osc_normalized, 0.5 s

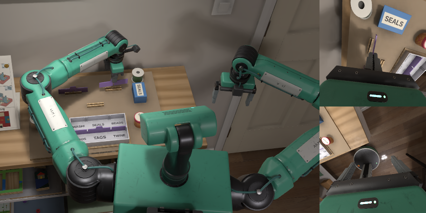R 452 -217 304, 0 0 -100, 0 -100 0, 110. L 692 212 98, 0 1 -100, -95 -31 0, 3. Base. Camera -623 136 1570, 63 -6 -78, 3 -99 10

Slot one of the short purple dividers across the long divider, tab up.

[0.000, 0.000, 0.000, 0.000, 0.000, 0.000, -1.00, -0.322, -0.008, 0.029, 0.004, -0.012, 0.580, 1.00, 0.000, 0.000, 0.000]
